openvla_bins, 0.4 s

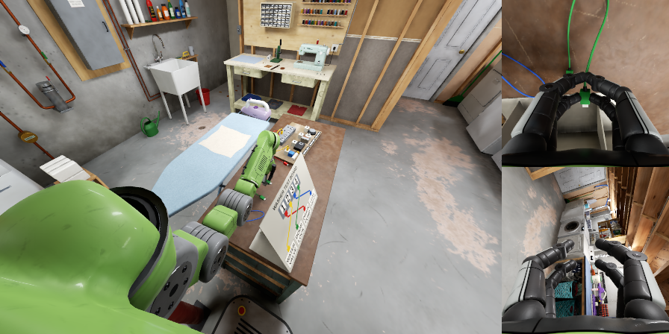R 732 49 253, 80 -36 49, 21 -59 -78, 30, tips 18 -23 147, 18 23 147, -18 23 147, -18 -23 147. L 73 66 870, 0 69 73, 58 -59 56, 0, tips 18 4 146, 18 -5 147, -18 -13 145, -18 13 146. Base. Head 29 46. Camera 781, 0 -69 -72

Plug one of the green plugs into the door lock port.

128 128 128 128 128 128 61 128 128 128 128 128 128 128 128 128 128 128 128 128 78 76 128 128 128 0 128 128 128 128 128 128 128 128 128 128 128 128 128 128 128 128 128
